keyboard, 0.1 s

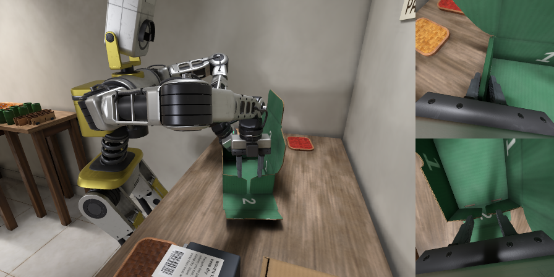R 119 381 628, 2 100 0, 100 -2 -2, 50. L 137 430 871, 61 78 14, -4 20 -98, 21. Base. Camera 465, -1 38 92, 100 3 0

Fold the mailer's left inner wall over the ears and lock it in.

L> x3
